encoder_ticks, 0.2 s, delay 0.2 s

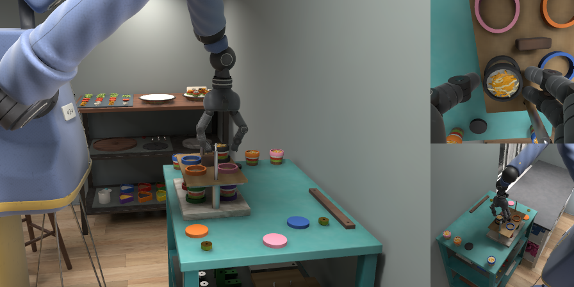R joints 132 18 -121 123 -55 26 14, 592 -1 158, -1 0 -100, -100 4 1, 60, tips 0 -42 177, 15 40 178, -15 41 178. Torso joints 615. Base. Camera 454 -1282 530, 9 96 -27, 100 -9 0
3551,2253,675,3444,1418,2343,2205,60,0,-42,177,15,40,178,-15,41,178,615,0,0,2048

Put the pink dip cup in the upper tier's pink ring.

3587,2246,695,3406,1400,2408,2221,63,0,-44,177,15,42,178,-15,42,178,615,0,0,2048
